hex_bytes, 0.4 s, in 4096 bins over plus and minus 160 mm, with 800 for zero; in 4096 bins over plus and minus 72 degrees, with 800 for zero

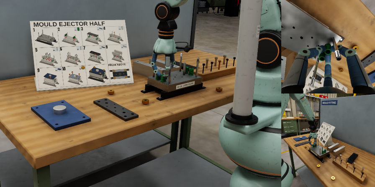R 109 390 1276, 1 100 0, -75 1 -66, 17, tips 0 -16 146, 14 8 146, -15 8 146. Base. Camera 1380, 1 35 94, 100 -4 0

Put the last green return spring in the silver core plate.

800800800800800800DE280077B83288F845841776865842800800800
